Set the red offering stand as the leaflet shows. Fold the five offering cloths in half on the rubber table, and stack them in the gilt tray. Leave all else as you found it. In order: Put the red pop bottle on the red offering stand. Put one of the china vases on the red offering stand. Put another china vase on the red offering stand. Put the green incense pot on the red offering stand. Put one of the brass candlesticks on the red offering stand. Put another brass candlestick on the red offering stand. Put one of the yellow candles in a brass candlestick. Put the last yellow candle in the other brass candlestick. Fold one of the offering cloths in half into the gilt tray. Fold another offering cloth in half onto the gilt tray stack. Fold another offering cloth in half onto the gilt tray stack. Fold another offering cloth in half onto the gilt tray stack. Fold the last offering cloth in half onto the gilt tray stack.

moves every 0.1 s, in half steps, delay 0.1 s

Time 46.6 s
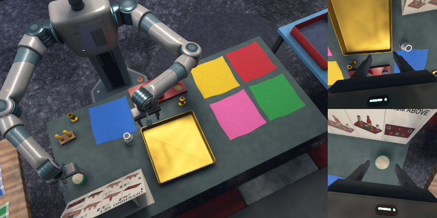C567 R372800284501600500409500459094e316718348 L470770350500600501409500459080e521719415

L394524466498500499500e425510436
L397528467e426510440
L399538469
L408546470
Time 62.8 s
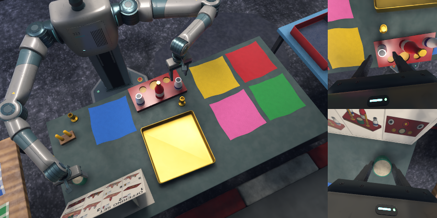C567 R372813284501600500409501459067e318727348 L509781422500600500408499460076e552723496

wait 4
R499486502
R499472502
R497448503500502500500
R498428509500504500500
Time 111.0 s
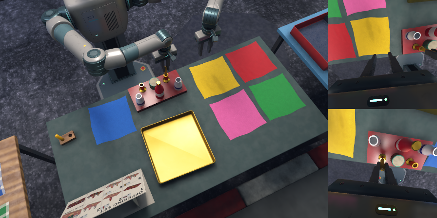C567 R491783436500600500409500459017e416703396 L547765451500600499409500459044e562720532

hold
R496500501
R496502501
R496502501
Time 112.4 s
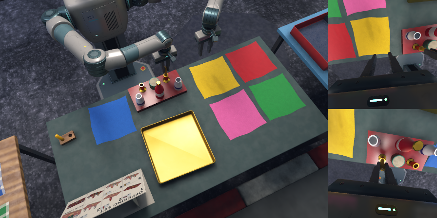C567 R491784436500600500409500459017e416704396 L547765451500600499409500459044e561720532

R498510501
R498510501
R496510501
R496510501
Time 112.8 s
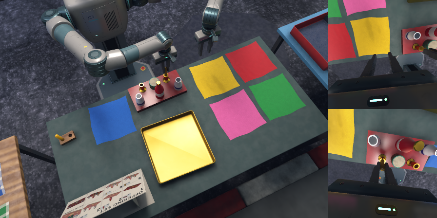C567 R491785436500600500409500459017e417704396 L547765451500600499409500459044e561720532

R496512501
R498514501
R498516501
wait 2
R498518501
R498520501
R496522501
R496524501
hold
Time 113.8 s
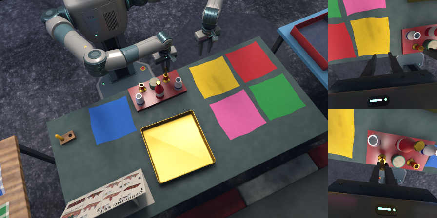C567 R491786436500600500409500459017e417705396 L547765451500600499409500459044e562720532

hold
hold
R498518501
R496510501
R496504501
R496498501
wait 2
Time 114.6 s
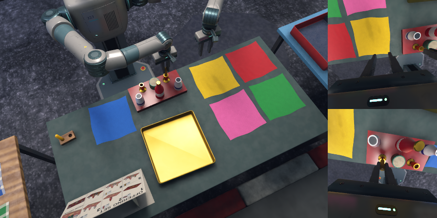C567 R491786436500600500409500459017e416705396 L547765451500600499409500459044e562720532

R497498503500500500519
hold
hold
R498498501
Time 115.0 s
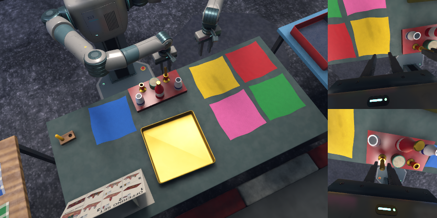C567 R491786436500600500409500459035e416705396 L547765451500600499409500459044e562720532

hold
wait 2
R496486501
R496472501
R498450501
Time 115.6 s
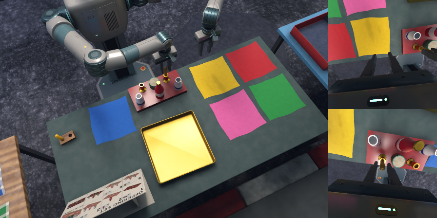C567 R491785436500600500409500459036e416704396 L547765451500600499409500459044e561720532

R494434500
R477420494
R454420486
R426442476
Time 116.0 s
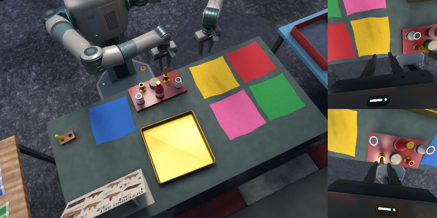C567 R489773435500600500409500459036e415699396 L547765451500600499409500459044e561720532

R405472465
R393494460500500500500
R390504459e409492445
R390506459
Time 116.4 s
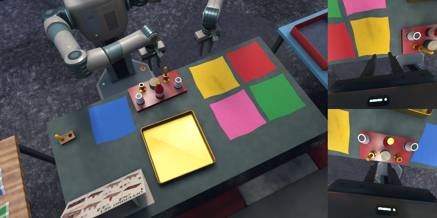C567 R473768430501600500409501459036e402694388 L547765451500600499409500459044e562720532

R391506461
R390504459
R390504459
R391506454
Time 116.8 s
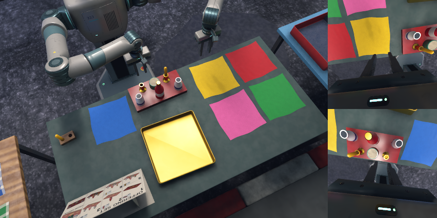C567 R455769422501600500409501459036e384693379 L547765451500600499409500459044e561720532

R394506450e393506469
R398508442
R403508437
R404508434
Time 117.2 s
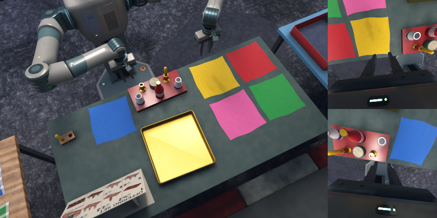C567 R437771413501600500409501459036e365694373 L547765451500600499409500459044e561720532

R406508434
R406508434e386516494
R406508434e385514500
R405508432498502501500e385512506
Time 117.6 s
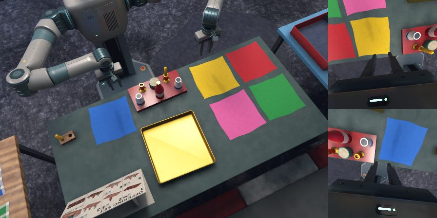C567 R421772401501600500409501459036e344697370 L547765451500600499409500459044e561720533

R405510432
R405508432
R406510434
R406508434
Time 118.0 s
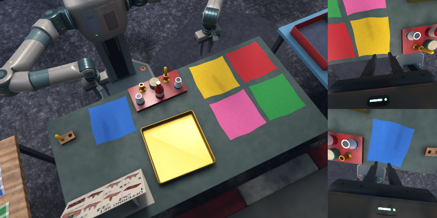C567 R404774389501600500409501459036e323700372 L547765451500600499409500459044e561720533

R406508434e402520528
R405508432e403520532
R405508432e410520534
R405510432e417520537
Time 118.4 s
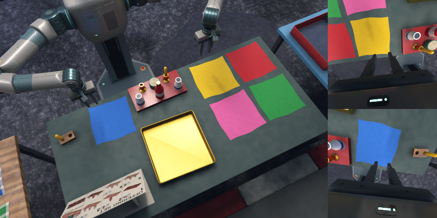C567 R388776377501600500409501459036e305704377 L547765451500600499409500459044e561720533

R407510431e425520536
R408508433e431520536
R408508433e434514538
R406508434
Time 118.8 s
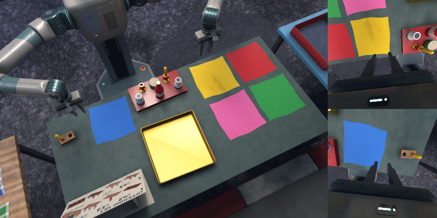C567 R372777365501600500409501459036e290708383 L547765451500600499409500459044e561720533

R405508432
R405508432
R406508434
R406510434
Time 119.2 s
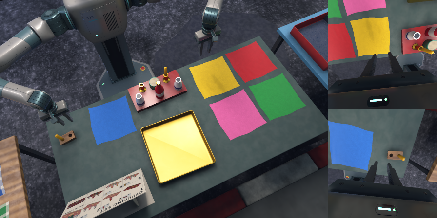C567 R358779355501600500409501459036e280711390 L547765451500600499409500459044e561720533

R410512434
R421522444
R439532455
R464538475e495510504
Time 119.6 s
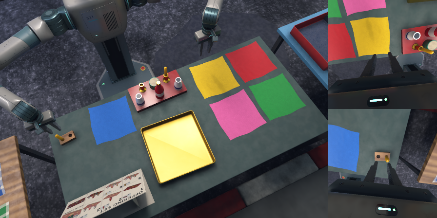C567 R341782342501600500409501459036e274713395 L547765451500600499409500459044e561720533

R482534489e500502500
R496522499e503500497
hold
R501500502
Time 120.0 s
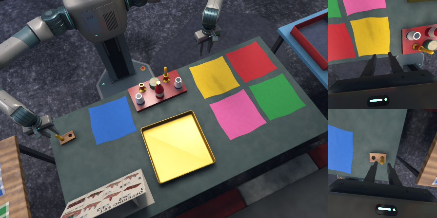C567 R338788340501600500409500460036e273715396 L547765451500600499409500459044e561720533

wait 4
R501498504
hold
hold
R501498502
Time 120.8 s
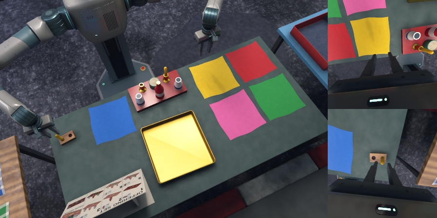C567 R338788340500600499409500460036e273715396 L547765451500600499409500459044e561720533

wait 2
R500506500
R500514500
R499530498
R501542498
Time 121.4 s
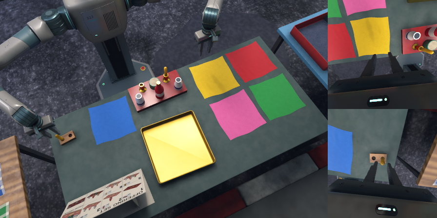C567 R338790340501600499409500460036e273715395 L547765451500600499409500459044e561720533

R499550498
R500550500
R499540502
R501528502
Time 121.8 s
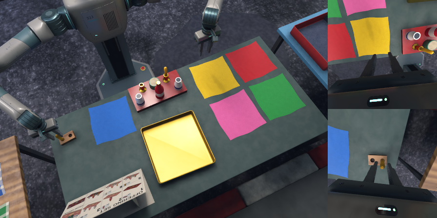C567 R338797339500600500409500460036e274718394 L547765451500600499409500459044e561720533

R501516502
hold
hold
hold
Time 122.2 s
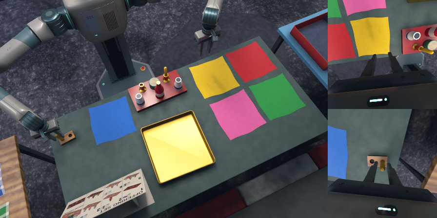C567 R338801339500600500409500460036e274719394 L547765451500600499409500459044e561720533

R499498502500500500496
hold
R499498502500500500496
hold
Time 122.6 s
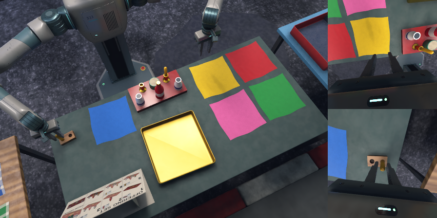C567 R338801339500600500409500460027e274719394 L547765451500600499409500459044e561720533

R498498501500500500496
hold
R499498502500500500496
R501498502
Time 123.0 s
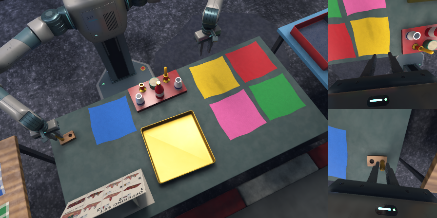C567 R338801339500600500409500460024e274719394 L547765451500600499409500459044e561720533

R501498502500500500496
hold
R499498502500500500496
hold
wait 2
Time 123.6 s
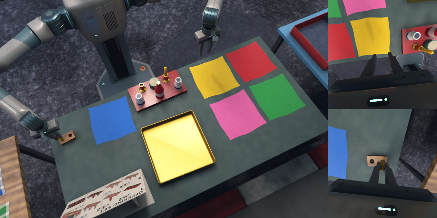C567 R338801339500600500409500460017e274719394 L547765451500600499409500459044e562720533

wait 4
R500486500
R501470502
R501448502
R499428502
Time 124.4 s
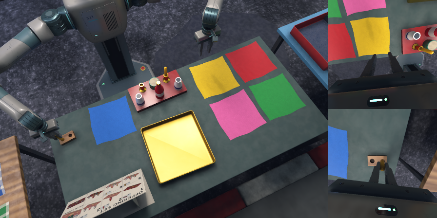C567 R338799339500600500409500460017e274719394 L547765451500600499409500459044e562720533

R501408504
R507394508e501464502
R528402525
R550418544
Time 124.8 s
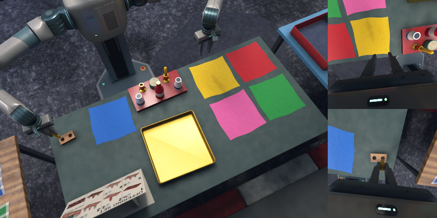C567 R339783340501600499409500460017e273715395 L546765451500600499409500459044e561720533

R572450562
R583474572
R589490576
R591498578e541484469
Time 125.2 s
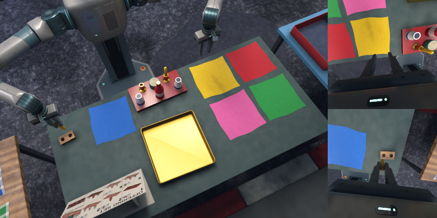C567 R352775350500600499409500460017e276710393 L547765451500600499409500459044e561720533

R591498578
R591498578
R589498578
R589498578
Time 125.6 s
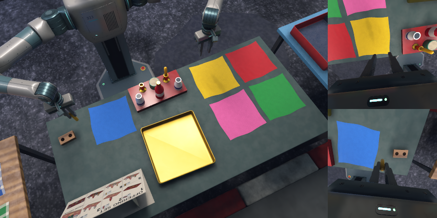C567 R368774363500600499409500460017e284708387 L547765451500600499409500459044e562720532

R589498578e576482459
R591498578e582478460
R591498578
R589498578
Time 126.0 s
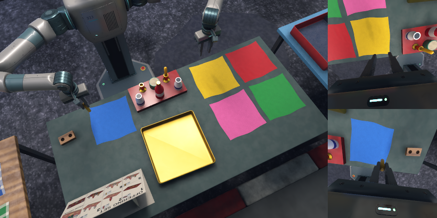C567 R384774376500600499409500460017e297705380 L547765451500600499409500459044e561720532

R589498578
R589498578e605482467
R589498576e615480473
R591498576e616478477
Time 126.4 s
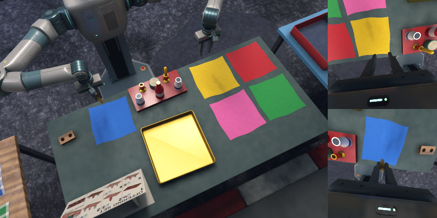C567 R400774390500600499409500460017e314702374 L547765451500600499409500459044e561720532

R592498573
R595498568
R599498563
R602500558
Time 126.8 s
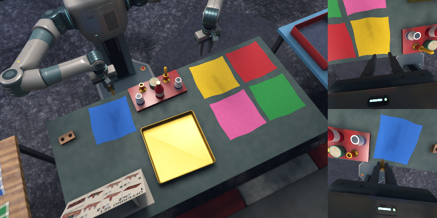C567 R416774402500600499409499460017e336698370 L547765451500600499409500459044e562720533

R605498553e627494507
R604498551e625494514
R606498549e623494521
R604500549e617500524
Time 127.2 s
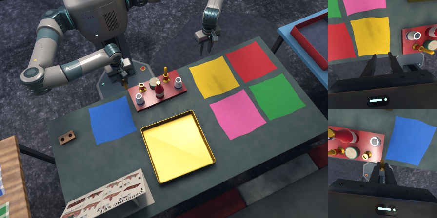C567 R435774411499600500409499460017e358697371 L547765451500600499409500459044e561720532

R594504544e605504526
R578510538
R551518525
R527524515
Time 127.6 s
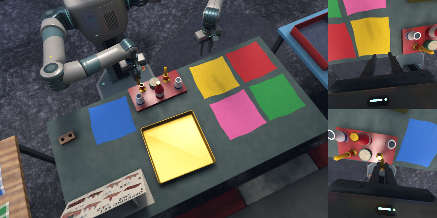C567 R451776418500600500409499460017e377697375 L547765451500600499409500459044e562720532

R508518506
hold
R498500501
hold
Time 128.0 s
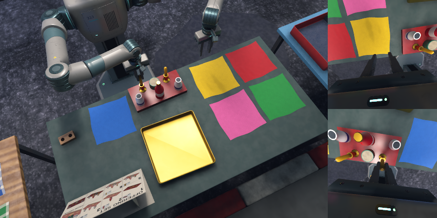C567 R454779419500600500409500459017e382699376 L547765451500600499409500459044e562720532

hold
R498500501
R497502503
R497506503
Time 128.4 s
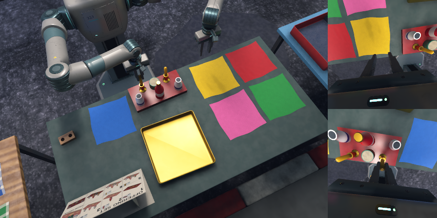C567 R454779419500600500409500460017e382699376 L547765451500600499409500459044e561720532

R497506503
R499508502
R499508502
R498508501
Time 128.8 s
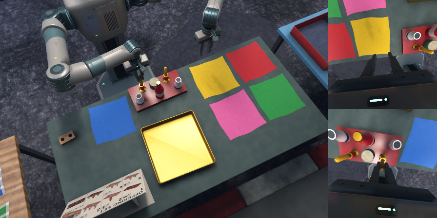C567 R454780420500600500409500459017e382700376 L547765451500600499409500459044e561720532

R498508501
R496508501
R498498501
hold
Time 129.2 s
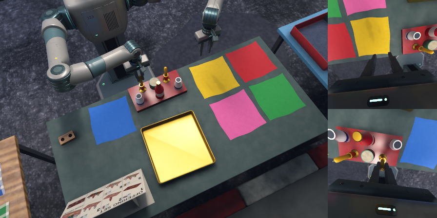C567 R454781420500600500409500460017e382701376 L547765451500600499409500459044e561720532

R498498501
hold
hold
hold
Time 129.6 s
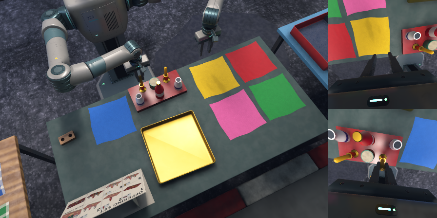C567 R454781420500600500409500460017e382701376 L547765451500600499409500459044e561720532

hold
R496498501
R494496500
hold
R491496498
R494500500
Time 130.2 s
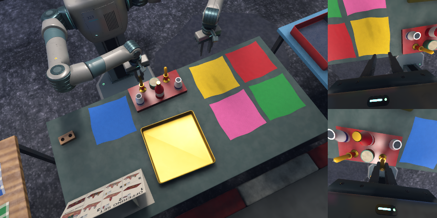C567 R454781419500600500409500460017e382701376 L547765451500600499409500459044e561720532

R496504499
R496506501
R496506501
R497506503
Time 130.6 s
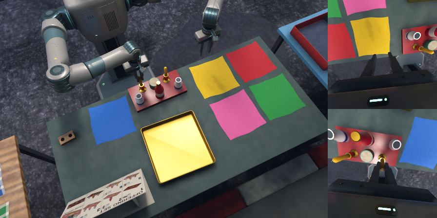C567 R453781419500600500409500460017e381701376 L547765451500600499409500459044e561720532

R496508501
R498510501
R498510501
R496510501
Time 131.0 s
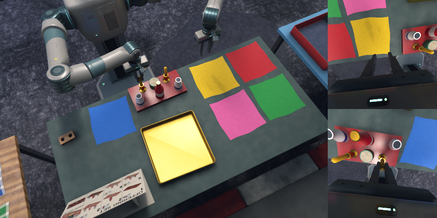C567 R453782419500600500409500460017e381702375 L547765451500600499409500459044e561720532

R496496501
hold
R498494501
hold
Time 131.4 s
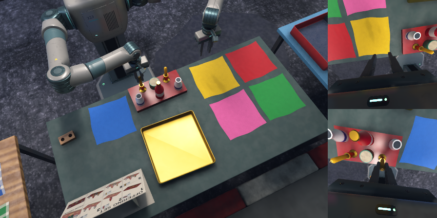C567 R453783419500600500409500460017e381702375 L547765451500600499409500459044e562720532

hold
hold
R496498501500500500492
R496500501
R496502501
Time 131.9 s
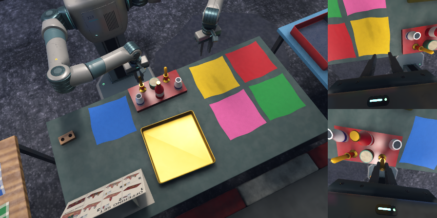C567 R453783419500600500409500460017e382702375 L547765451500600499409500459044e561720532

R498502501
R498504501
R498506501
R498508501
R498510501
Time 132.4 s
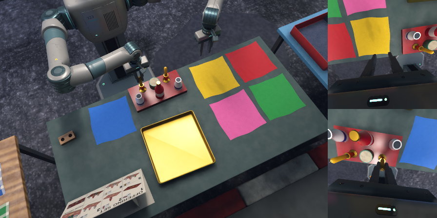C567 R453783419500600500409500459017e382702375 L547765451500600499409500459044e561720532

R498512501
R498512501
R496512501
R496510501
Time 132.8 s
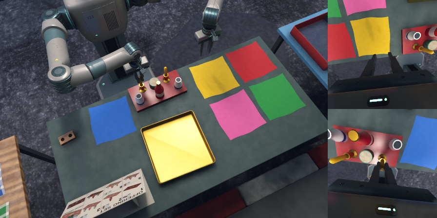C567 R453784419500600500409500459017e382703375 L547765451500600499409500459044e561720532

R498510501
R498512501
R498512501
R498512501
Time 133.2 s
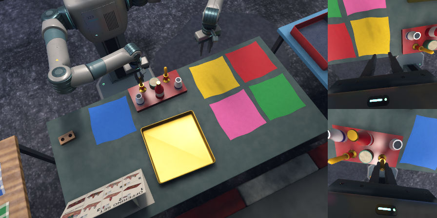C567 R453785419500600500409500460017e382704375 L547765451500600499409500459044e562720532

R498512501
R498514501
R498516501
R498518501
R498520501
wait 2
R496516501
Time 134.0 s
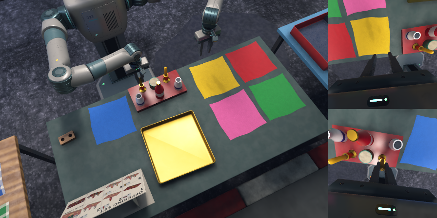C567 R453785419500600500409500459017e382704375 L547765451500600499409500459044e562720532

R496510501
R496504501
R498500501
R498498501
hold
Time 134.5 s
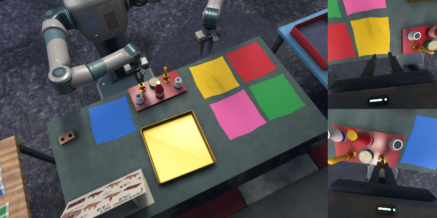C567 R453785419500600500409500459017e382704375 L547765451500600499409500459044e562720532

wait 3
R496498501
hold
hold
R496498501500500500533
